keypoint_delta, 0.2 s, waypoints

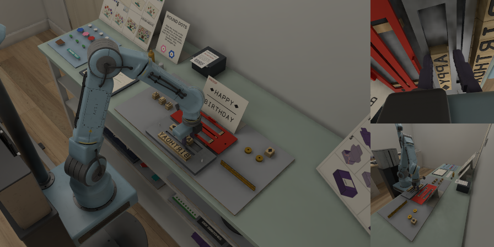R 24 1046 881, 0 100 -1, -73 -1 -69, 31. Camera 1087, 0 74 67, 100 0 0

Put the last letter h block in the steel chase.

R500500499505500506495500497
